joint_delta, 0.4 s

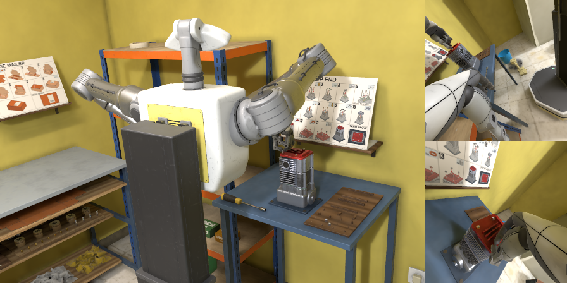R joints 105 20 -105 85 -89 92 -28, 553 -5 241, 0 0 -100, 34 -94 0, 0, tips 18 42 123, 19 61 124, 7 47 72, -11 45 64. L joints 17 102 -67 141 81 -16 -36, 311 360 117, 0 0 -100, -30 95 0, 74, tips 9 10 133, 16 -112 134, 6 -47 81, -11 -43 72. Torso joints 873. Base. Camera -827 -788 817, 73 61 -31, 62 -78 -8

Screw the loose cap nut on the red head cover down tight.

R434471516305702605781500t502512495i502490494m500501497r500501498 L499500500500499501500501t500500500i500500500m500500500r500500500 B500500500
